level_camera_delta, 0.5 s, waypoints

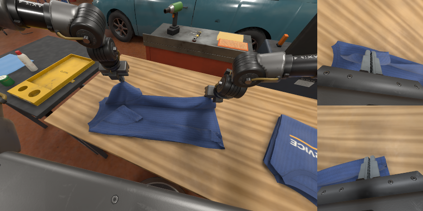R 276 464 434, 8 83 56, 99 0 -14, 3. L -185 386 477, 1 92 40, 100 0 -2, 3. Base. Head 12 52. Camera 560, 0 78 62, 100 0 0

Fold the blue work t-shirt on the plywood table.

R506495539494500500499 L510491570501511499497 E500500
